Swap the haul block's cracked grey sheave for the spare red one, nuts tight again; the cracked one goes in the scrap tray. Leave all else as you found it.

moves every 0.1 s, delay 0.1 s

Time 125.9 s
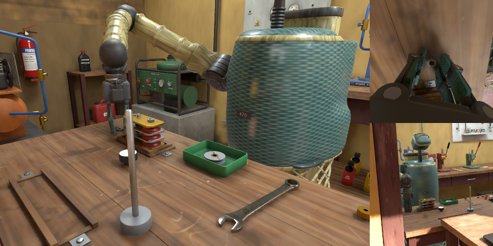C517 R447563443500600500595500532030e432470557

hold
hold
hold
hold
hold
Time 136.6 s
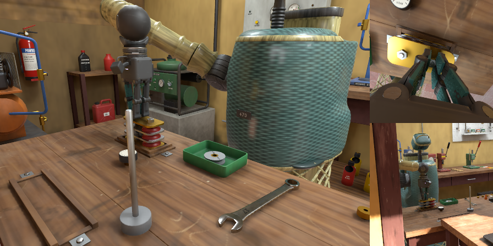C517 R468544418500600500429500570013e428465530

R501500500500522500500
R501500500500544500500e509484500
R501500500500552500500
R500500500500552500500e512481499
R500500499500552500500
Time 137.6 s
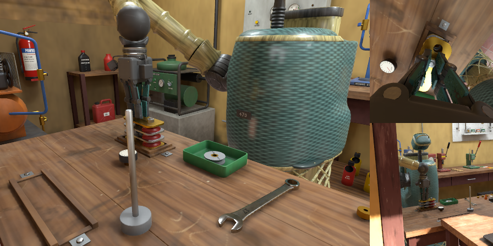C517 R468544418500600500573500568012e442445528

R501500499501553500500
R500500500501552500500e524474492
R500500500500552500500
R500500499500552500500e529472489
R500499499501552500500e530473487
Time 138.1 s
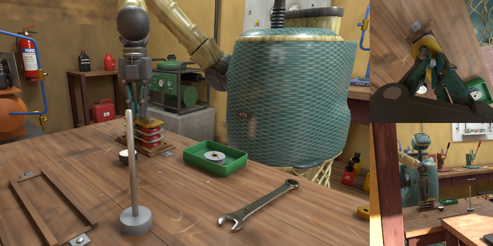C517 R468544418500600500597500475012e456430524

R500499499500552500500
R501499499500552501500e537472484
R501499499500553501500
R500499499500553500500
R501499499501552500500e543476477
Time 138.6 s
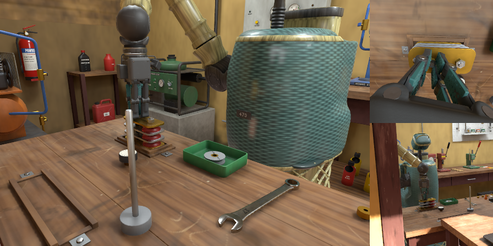C517 R468544418500600500541499409012e472418517

R501499499501552500500
R501499499500552500500e545480474
R501499499500552501500
R501499499501552501500e546486472
R501499499501552500500
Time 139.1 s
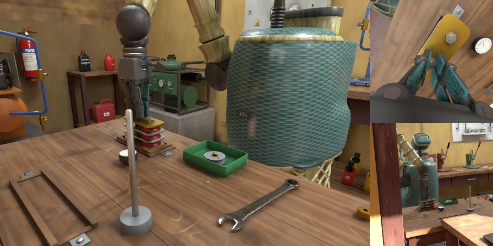C517 R468544418500600500446500416012e496407503

R501499499500549500500
R501499499500534501500
R501498499500516501514
R500499499500506500500
R500500500
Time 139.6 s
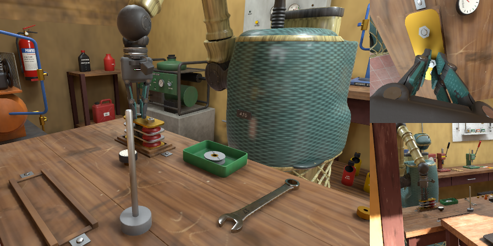C517 R468544417499600500404499473017e515403491

hold
hold
hold
hold
R501500500500477500500e477502516
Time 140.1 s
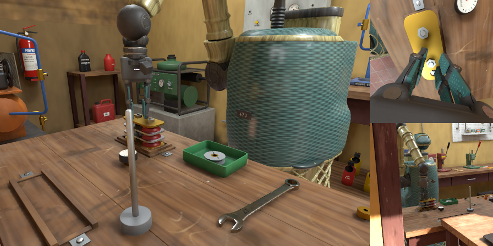C517 R468544417500600500403500474026e515403491

R501500500500455500500
R499500501500447499500e452509531
R500500500501447500500e451513530
R500500499500447500500
R500501500500447500500
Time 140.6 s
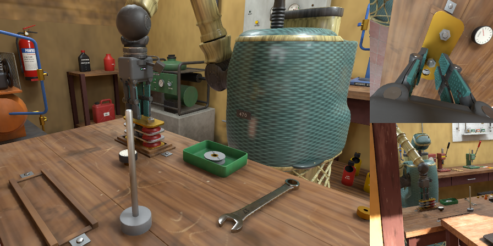C517 R468544417500600500446500416026e496407504

R500500501500447500500e454521525
R501500500500448500500
R500501500500448500500e455526521
R500501500501447500500
R500500500501447500500e460529517
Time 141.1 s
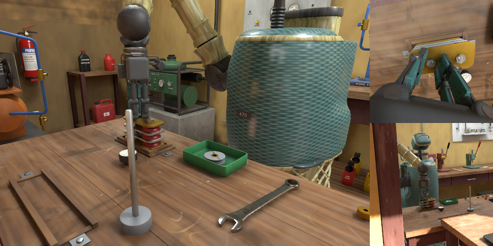C517 R468544418499600500543500410026e471419517

R500500500500447500500
R500500500500447499500e465530514
R501500500500447499500
R500501500500448500500e471529509
R500500500500447500500
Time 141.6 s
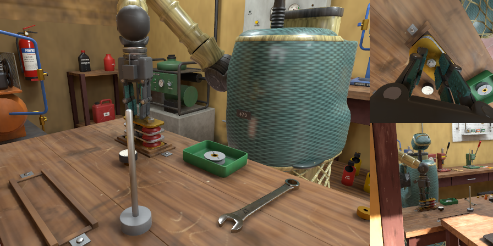C517 R468544418500600500600500498026e448438526

R500500500500447500500e476528506
R501500500500447500500
R501501500500447500500e480526504
R501500500500447500500
R500501500501447500500e483524502
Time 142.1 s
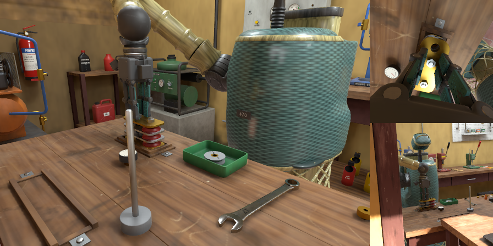C517 R468544418500600500563500578026e439449529

R500500500500447500500
R500500499500447500500e485523502
R501500500500447500500
R500501500500449500500e488520500
R500500500500454500474
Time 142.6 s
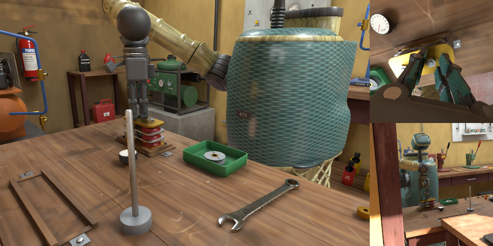C517 R468544418500600500468500595026e431461530

R501500500501470500500
R501500499500487500500
R501500499500496500500
R500500500
hold
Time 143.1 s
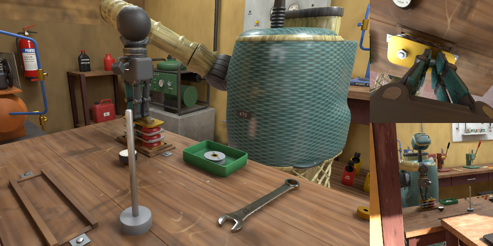C517 R468544418499600500428500569012e428466529

hold
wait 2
R500500500500522500500e503495500
R500500500500544500500
R500500500500552500500e511482500
R500500500500553500500
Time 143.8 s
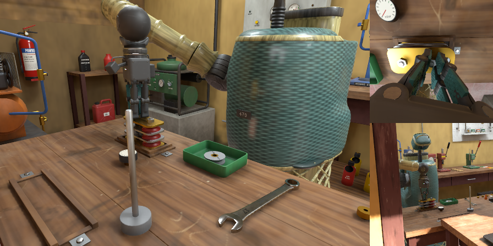C517 R468544418500600500462500593012e430463529

R501500500500553500500e513480499
R501500500500553500500
R500500500500552500500e515478498
R500500500500552500500
R500500500500553500500e518477496
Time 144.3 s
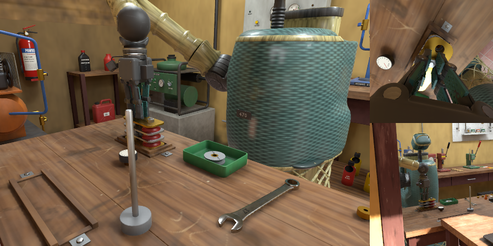C517 R468544418500600500558500582012e437451529

R500500499500553500500
R501500499500552500500e521475494
R501500499500552500500
R500500500500552500500e525473492
R500500499500552501500e527473490
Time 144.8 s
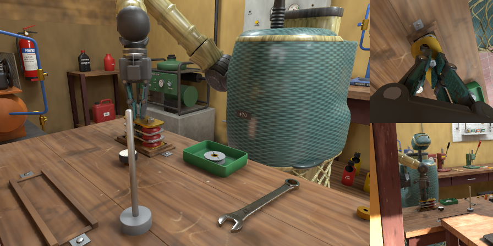C517 R468544418500600500600500496012e449438526

R500499499500553500500
R500499499500553500500e534471486
R501499499500552501500
R501499499500552501500e539472482
R501499499501552500500
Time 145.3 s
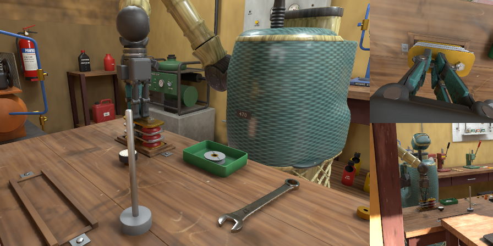C517 R468545418500600500550500414012e466422519

R500499499500552500500e543475478
R501499499500552501500e545477476
R501499499500552501500
R501499499500553500500e547482473
R501499499501552500500
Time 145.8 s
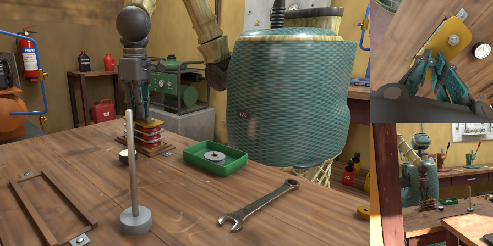C517 R468545418500600500455500411012e489409508

R501499499501552500500e546488471
R501499499500549500500
R501499499500534501500
R501498499500517501514
R500499499500506500500
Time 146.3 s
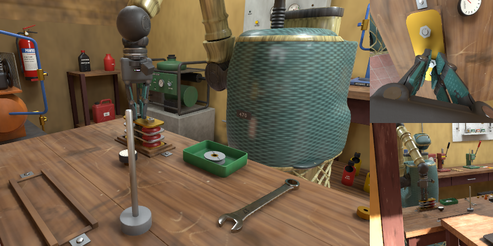C517 R468545418500600500404500472013e511404493

R500500500
hold
hold
hold
R500500500500479500500e480502514
R500500500500457500500
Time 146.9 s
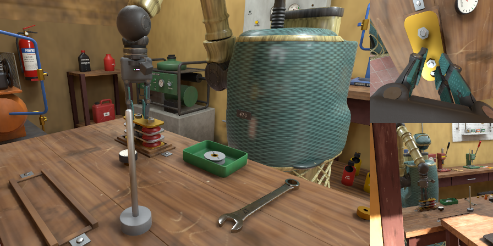C517 R468544417500600500405500470026e509404495

R500500501500450500500e455509528
R501500500501450500500
R501500499501450500500e455515526
R500501500500450500500
R499501501500450500500e455521526
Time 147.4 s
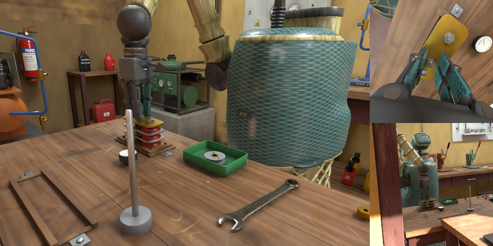C517 R469544417500600501460500409026e490409506

R500500500500450500500
R501500499500450500500
R500500500500450500500e459526518
R500500500501450500500
R500501500501450499500e463529514
